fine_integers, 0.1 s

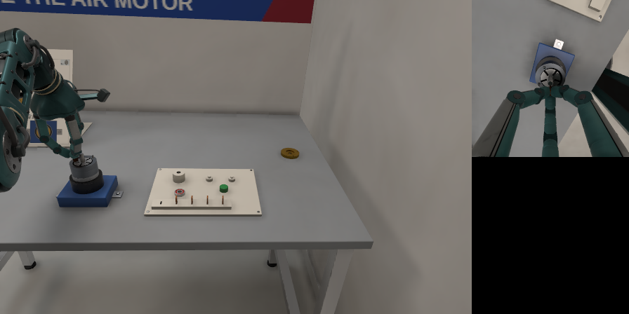R 322 210 128, 3 -2 -100, -93 -37 -3, 1, tips 0 -9 152, 8 5 152, -7 4 152. Base. Camera -48 -414 485, 76 42 -49, 50 -87 4
32218,20961,12811,-25894,17663,-580,84,0,-912,15205,803,464,15204,-673,388,15187,0,0,0

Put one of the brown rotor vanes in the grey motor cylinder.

32262,20936,12618,-25891,17670,-599,0,0,-493,14995,316,42,14924,-384,166,15028,19,0,-5
